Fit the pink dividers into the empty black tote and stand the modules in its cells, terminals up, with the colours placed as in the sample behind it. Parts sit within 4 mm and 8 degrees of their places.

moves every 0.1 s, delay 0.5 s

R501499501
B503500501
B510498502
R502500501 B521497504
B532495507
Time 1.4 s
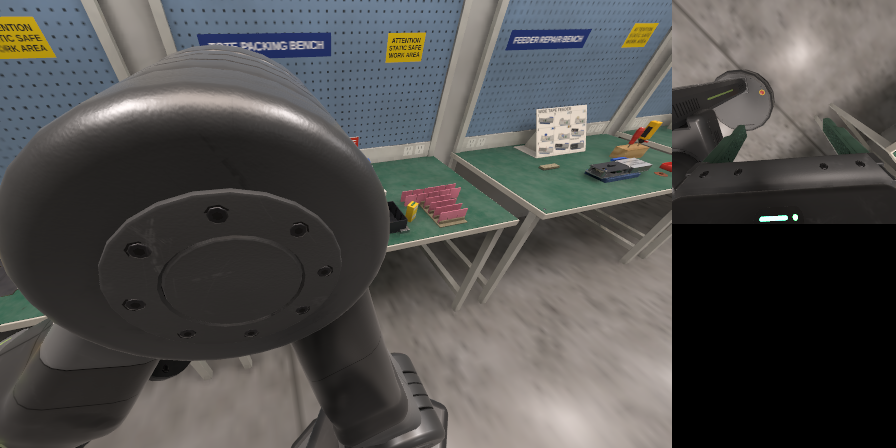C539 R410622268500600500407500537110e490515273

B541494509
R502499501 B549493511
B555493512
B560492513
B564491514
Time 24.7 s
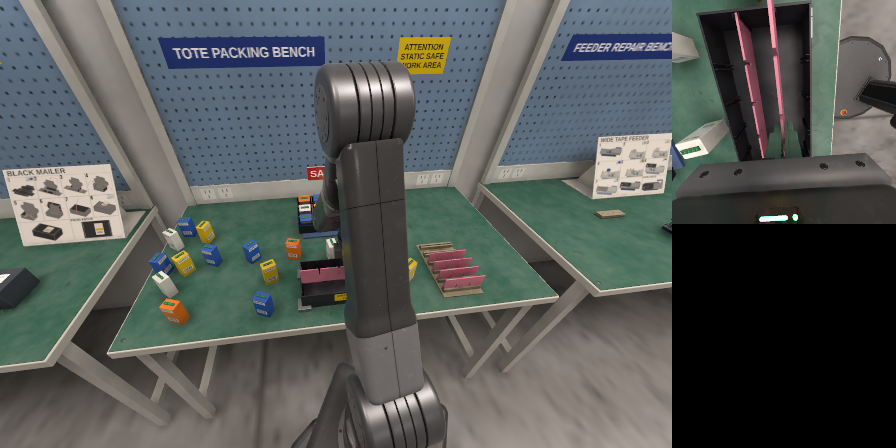C539 R509660382500600500513500401002e507523331

R501522499
R501515499
R501508499
hold
hold
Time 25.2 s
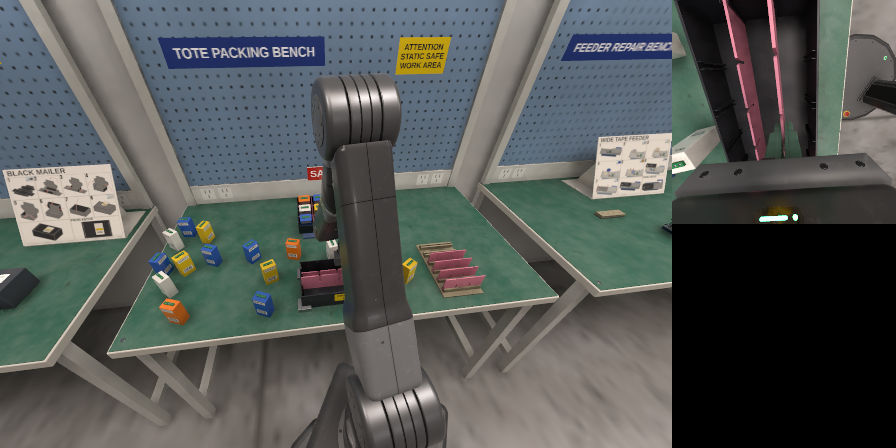C539 R509669382500600500513500401002e505528339

R500500499500500500516
hold
hold
hold
R501500499
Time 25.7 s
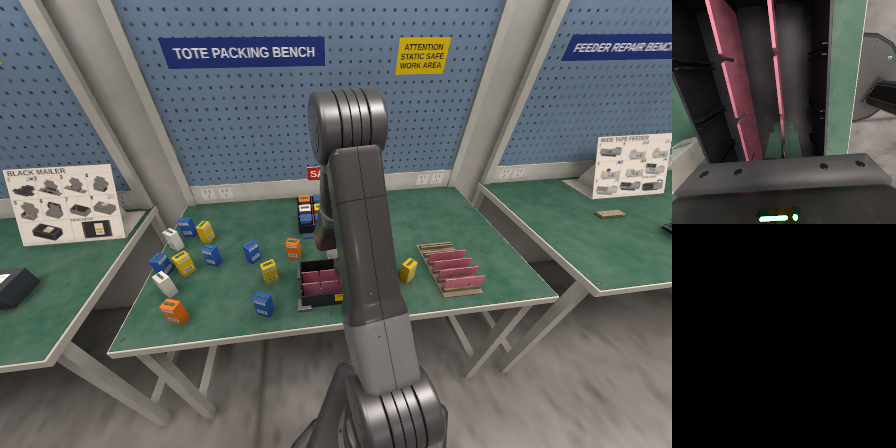C539 R509676382500600500513500401002e503532345

hold
hold
hold
R500481499
R502462499
R510449502
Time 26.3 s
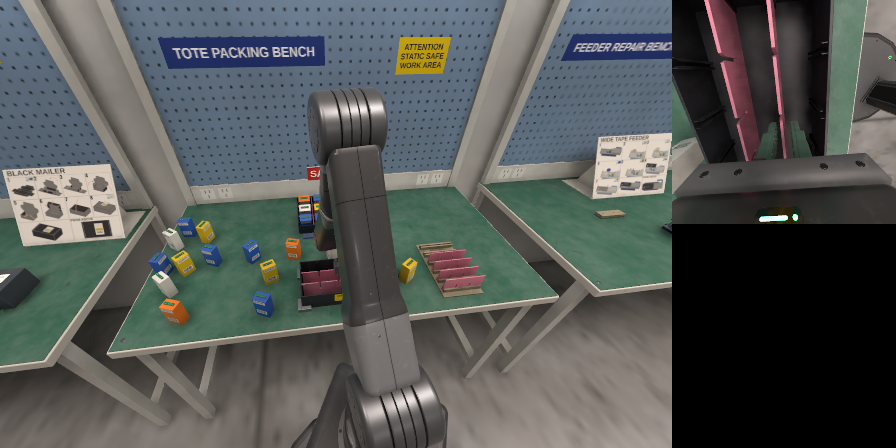C539 R509676382500600500513500401018e503533345

R522449506500500500504
R540465513
R556485518
R564497522
R566501522500500500500
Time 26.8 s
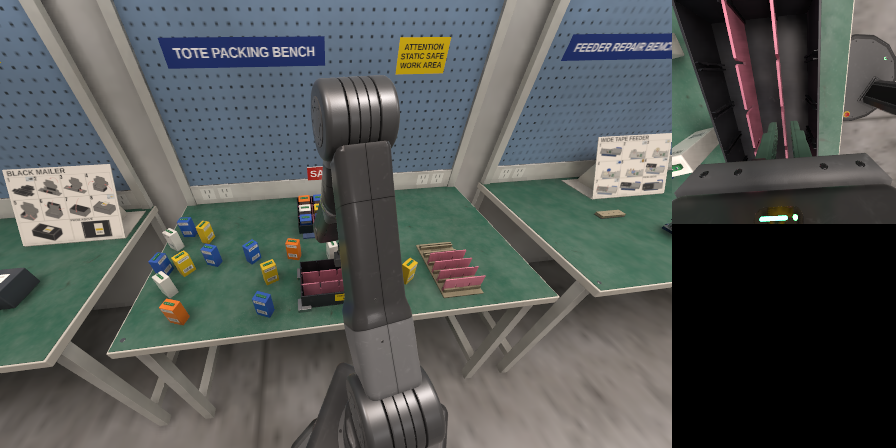C539 R510666382500600500513500401018e505528338

R566502521
R565503521
R565503521
R565503522
R565502521
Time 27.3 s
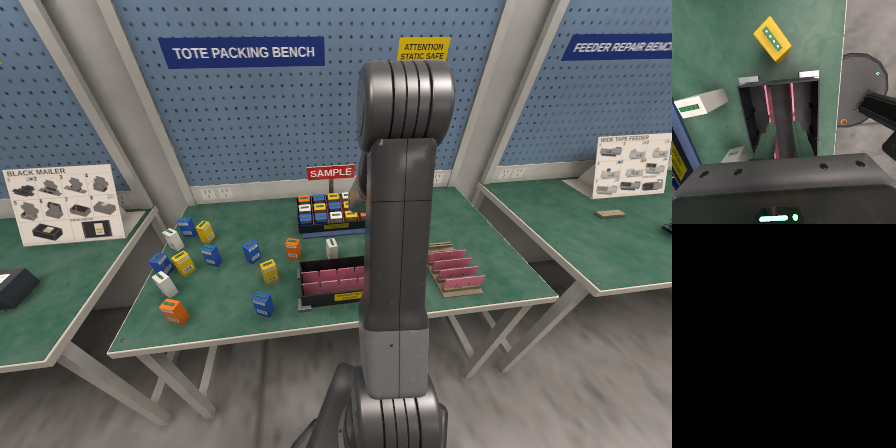C539 R535653391500600500513500401022e519523332

R565502521
R562502520
R556502518
R542501513
R527501509
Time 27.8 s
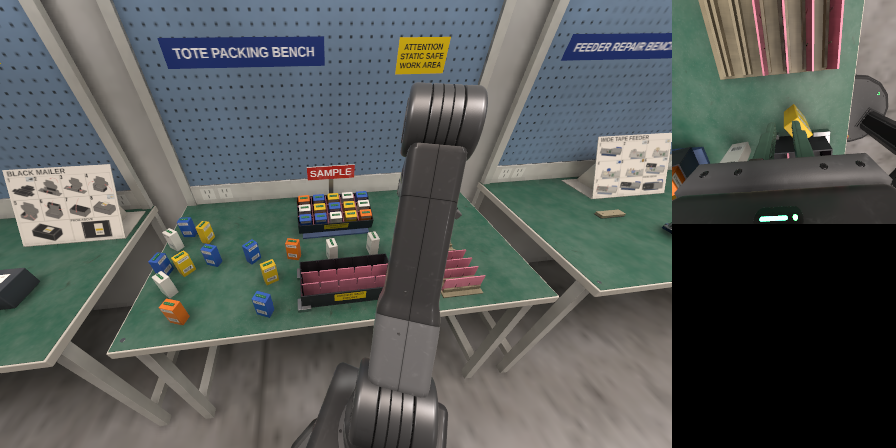C539 R570654403499600500513500401022e536531343

R513500504
hold
hold
hold
hold
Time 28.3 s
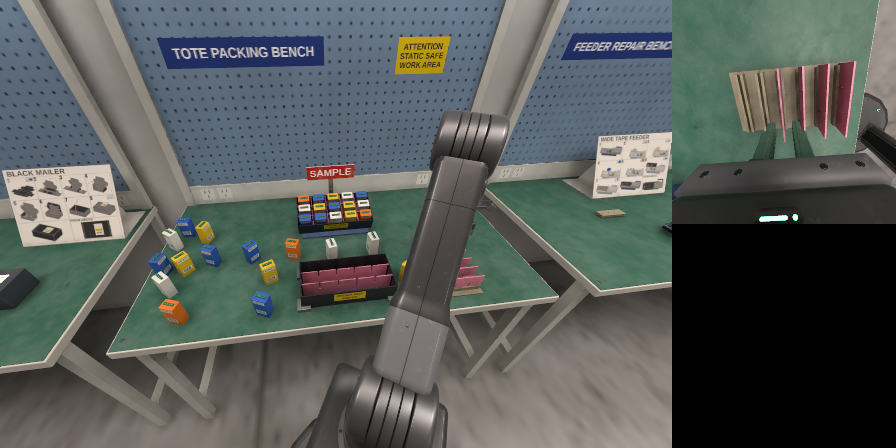C539 R598655412499600500513500401022e552542351

hold
hold
R498499500
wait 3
R500514498
R500528498
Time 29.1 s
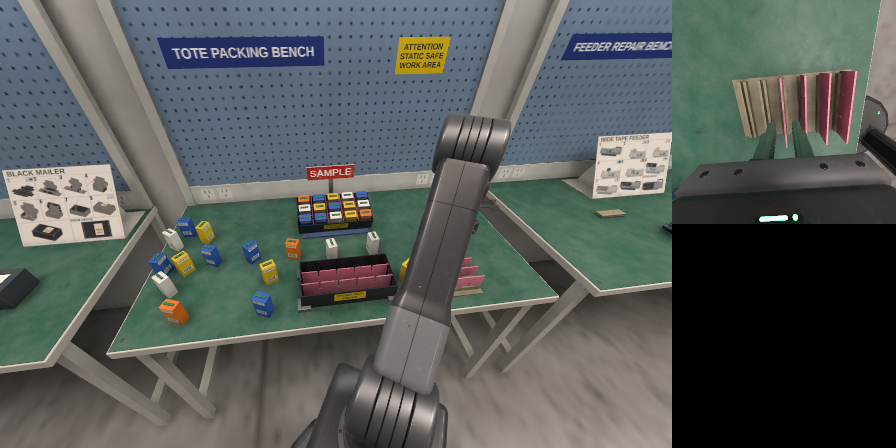C539 R601655413500600500513500401022e554544352

R500536499
R499534499
R499528499
R499521499
R500511499
